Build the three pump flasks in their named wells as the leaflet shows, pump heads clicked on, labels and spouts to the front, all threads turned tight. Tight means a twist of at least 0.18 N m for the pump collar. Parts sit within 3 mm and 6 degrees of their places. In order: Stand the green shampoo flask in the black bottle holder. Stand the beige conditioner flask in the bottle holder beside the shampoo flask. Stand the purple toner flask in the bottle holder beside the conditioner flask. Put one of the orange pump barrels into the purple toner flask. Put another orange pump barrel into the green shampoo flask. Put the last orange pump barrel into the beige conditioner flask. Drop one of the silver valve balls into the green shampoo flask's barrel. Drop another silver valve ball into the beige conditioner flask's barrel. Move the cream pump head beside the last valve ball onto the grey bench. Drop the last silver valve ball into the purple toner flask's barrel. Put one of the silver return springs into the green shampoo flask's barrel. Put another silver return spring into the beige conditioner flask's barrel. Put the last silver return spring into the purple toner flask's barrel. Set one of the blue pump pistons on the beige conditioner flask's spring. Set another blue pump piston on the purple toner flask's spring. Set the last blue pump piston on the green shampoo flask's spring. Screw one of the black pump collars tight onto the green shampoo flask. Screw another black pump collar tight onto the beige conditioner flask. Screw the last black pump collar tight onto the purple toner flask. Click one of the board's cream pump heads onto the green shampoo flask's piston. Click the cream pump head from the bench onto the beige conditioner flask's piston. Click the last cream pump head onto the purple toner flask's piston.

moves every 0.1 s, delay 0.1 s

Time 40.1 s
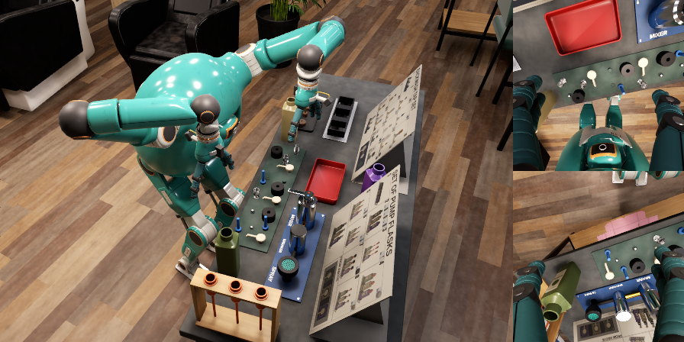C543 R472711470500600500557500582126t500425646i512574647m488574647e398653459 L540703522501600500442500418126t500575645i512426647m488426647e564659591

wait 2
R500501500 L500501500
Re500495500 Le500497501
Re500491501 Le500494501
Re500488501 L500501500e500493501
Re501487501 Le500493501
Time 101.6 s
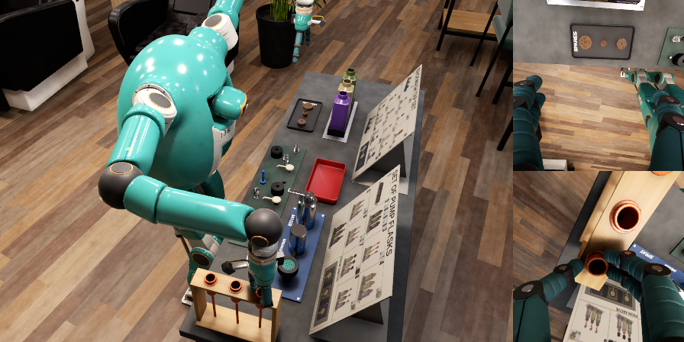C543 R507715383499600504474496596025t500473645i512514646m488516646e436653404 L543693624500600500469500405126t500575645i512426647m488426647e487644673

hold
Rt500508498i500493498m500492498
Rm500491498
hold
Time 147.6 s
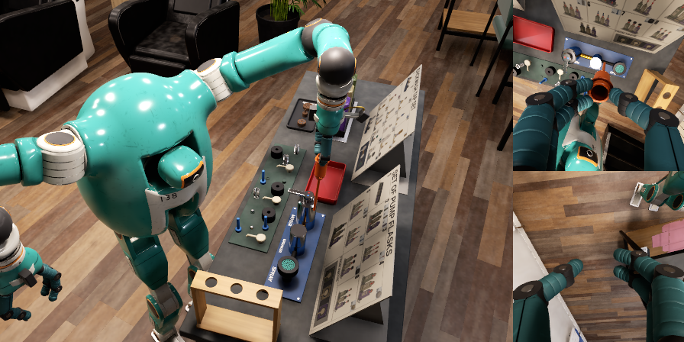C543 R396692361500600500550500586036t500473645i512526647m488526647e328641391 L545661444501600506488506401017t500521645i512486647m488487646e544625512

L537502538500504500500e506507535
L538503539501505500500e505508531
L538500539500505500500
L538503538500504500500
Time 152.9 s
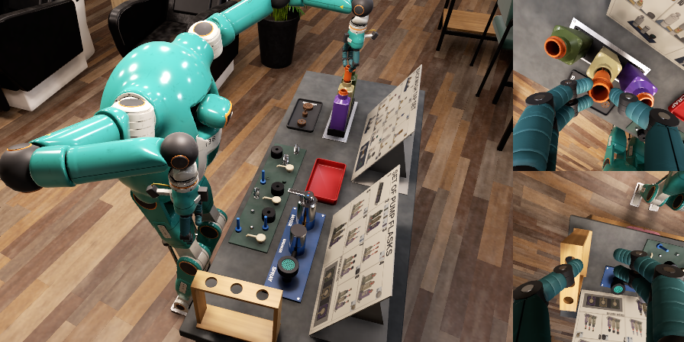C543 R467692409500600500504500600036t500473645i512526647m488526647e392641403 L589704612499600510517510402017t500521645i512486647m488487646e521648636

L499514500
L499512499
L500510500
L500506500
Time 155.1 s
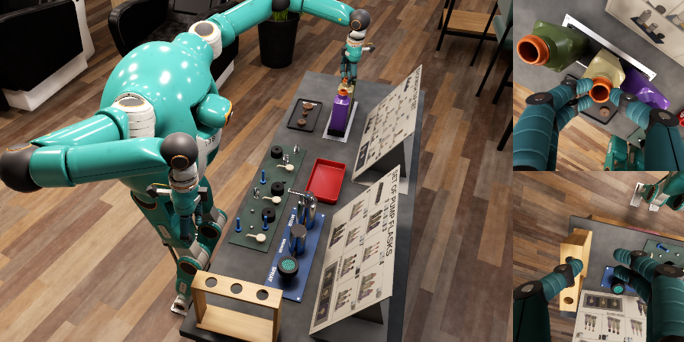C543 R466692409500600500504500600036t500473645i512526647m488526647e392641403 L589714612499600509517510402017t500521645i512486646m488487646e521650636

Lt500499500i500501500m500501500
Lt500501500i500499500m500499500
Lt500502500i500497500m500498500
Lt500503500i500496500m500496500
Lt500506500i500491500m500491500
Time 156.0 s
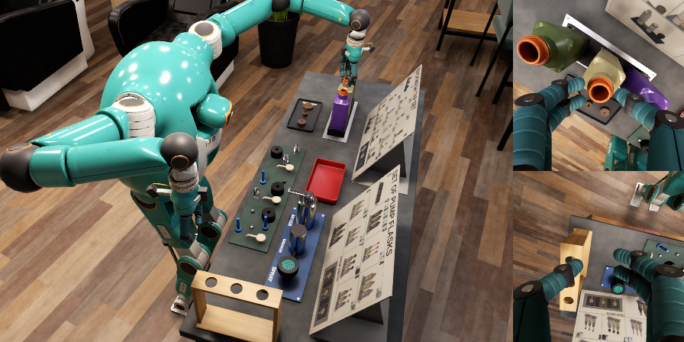C543 R466692409500600500504500600036t500473645i512526647m488526647e392641403 L589714612499600510517510402037t500528645i512474647m488475646e521650636

hold
hold
L500495500
L500490500
L500488500
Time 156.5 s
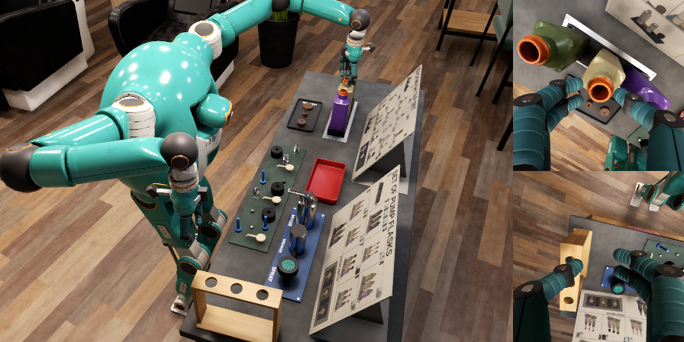C543 R467692409500600500504500600036t500473645i512526647m488526647e392641403 L589713612499600510517510402036t500527645i512474647m488474646e521649636

L500490500
L500494500
hold
hold
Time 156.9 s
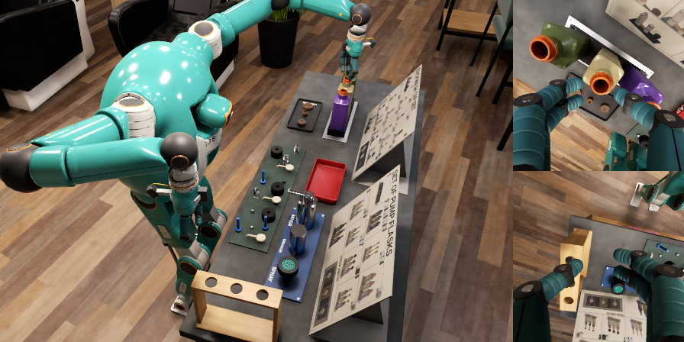C543 R467692409500600500504500600036t500473645i512526647m488526647e392641403 L589709612499600510517510402036t500527645i512474647m488474646e521648636

hold
Lt500507502i500493502m500493502
Lt500520505i500478504m500478504
Lt500538503i500467503m500467503
Lt500540498i500461498m500460498
Lt500527496i500472496
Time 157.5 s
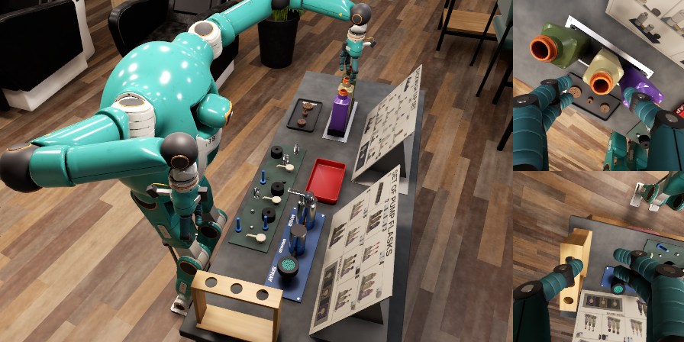C543 R466692409500600500504500600036t500473645i512526647m488526647e392641403 L589709612499600510517510402075t500547650i512455651m488455651e521648636

Lt500513496i500484496m500484496
Lt500505498
Lt500503499
L500499500t500497500i500503500m500504500
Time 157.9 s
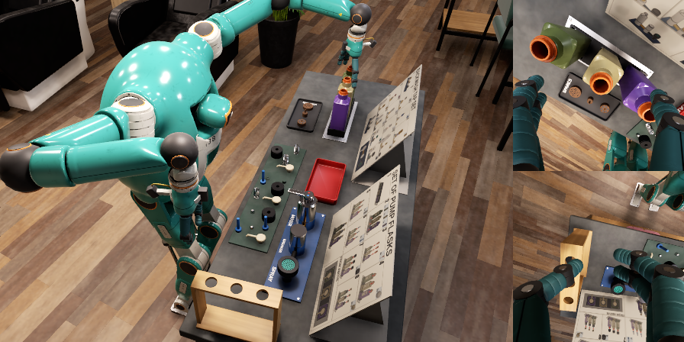C543 R466692409500600500504500600036t500473645i512526647m488526647e392641403 L589709612499600510517510402126t500574646i512427647m488427647e521648636

L498493497t500488500i500512500m500512500
L495487493m500512500
L488490483500496500500t500490499i500510499m500511499
L481498473500492500500t500493499i500510499m500511499
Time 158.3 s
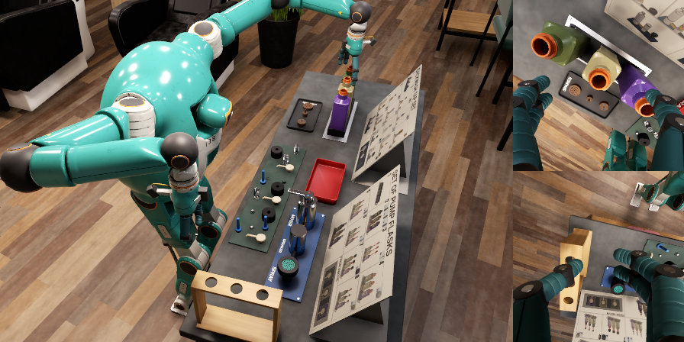C543 R467692409500600500504500600036t500473645i512526647m488526647e392641403 L587706610499600510518510402108t500564646i512438647m488438647e520647636

L475505464499488500500t500494500i500511500m500511500
L471509459499484500500t500494500i500512500m500512500
L469512457499482500500t500494500i500512497m500513496
L469514457499482500500t500492500i500512493m500512492
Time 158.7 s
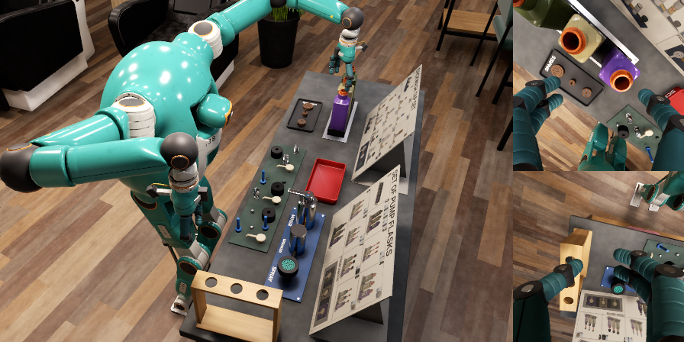C543 R466692409500600500504500600036t500473645i512526647m488526647e392641403 L576708593498600509537509408087t500556646i512451646m488452646e520647636

L469515457498482500500t500492500i500513486m500513485
L469515457498482500500t500491498i500512487m500511488
L470515457499482500500t500491494i500511491m500511492
L470515457499482500500t500491491i500511497m500510498
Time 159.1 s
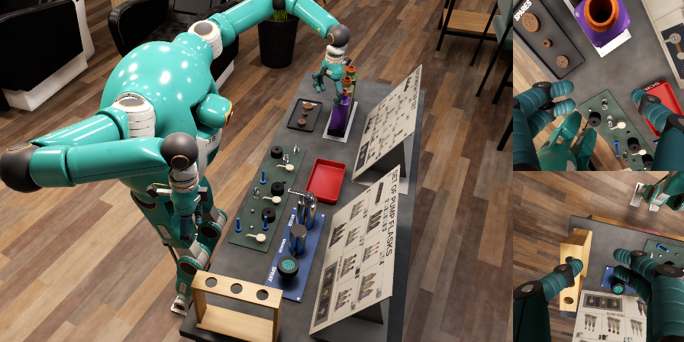C543 R466692409500600500504500600036t500473645i512526647m488526647e392641403 L562715574497600506561507421060t500546645i512468632m488469632e524648632

L469515457499482500500t500490487i500510499m500511499
L469515457499482500500t500489489i500512500m500511500e515503476
L469515457499482500500t500490493i500505500m500505500e515503473
L469514457499482500500t500492497i500505500m500505500e515505470
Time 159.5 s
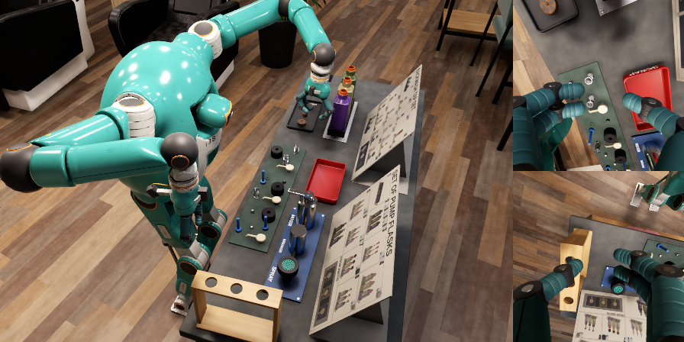C543 R467692409500600500504500600036t500473645i512526647m488526647e392641403 L550721557496600504578506438037t500534632i512479631m488480631e529650624

L469515457499482499500t500494500e515506467
L469515457499482499500t500494500m500502500
L470515457499482499500t500493500
L470514458499482500500t500494500i500501500
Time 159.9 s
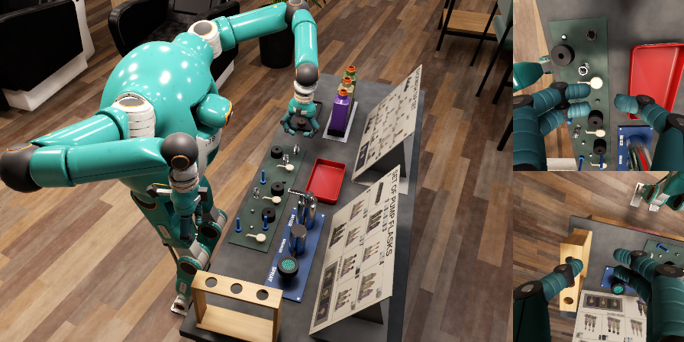C543 R467692409500600500504500600036t500473645i512526647m488526647e392641403 L537727538497600502592504461023t500525630i512484631m488484631e536653609

L469515458499482500500t500495500
L469515457500482499500t500499499i500501499m500501499
L469515457500482499500t500498499i500503499m500503499e502508448
L470514457499482499500t500499500i500501500m500501500
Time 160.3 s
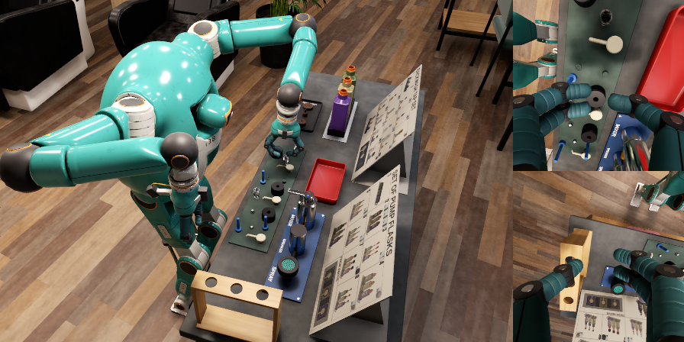C543 R467692409500600500504500600036t500473645i512526647m488526647e392641403 L523734518497600501599503487017t500519629i512484631m488484631e540658589

L469514457499482499500t500497499i500502499m500502499
L469515458500482499500t500499501i500499501m500498501
L471514460500483499500
L474513463500485499500t500500501
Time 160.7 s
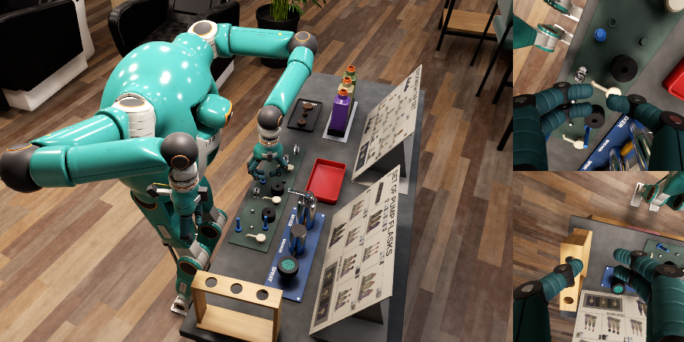C543 R466692409500600500504500600036t500473645i512526647m488526647e392641403 L508742497499600501598501518014t500517629i512486630m488486630e537664560

L479510471500488499500i500499500
L485507481499491499500
L493503490
hold
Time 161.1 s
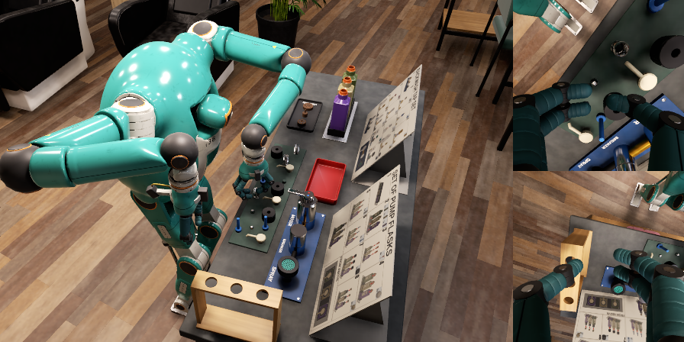C543 R466692409500600500504500600036t500473645i512526647m488526647e392641403 L500745486500600501594500533015t500517630i512485631m488484631e533667550

hold
hold
L500509499
L500519498
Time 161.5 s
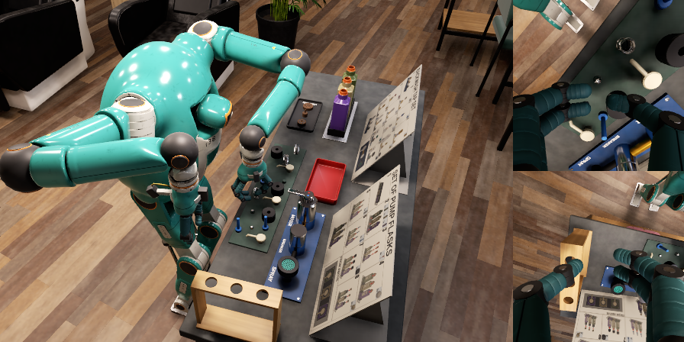C543 R467692409500600500504500600036t500473645i512526647m488526647e392641403 L500746485500600500594500534015t500517630i512485631m488484631e532668549

L501527497
L501530497
L500526498
L500518500
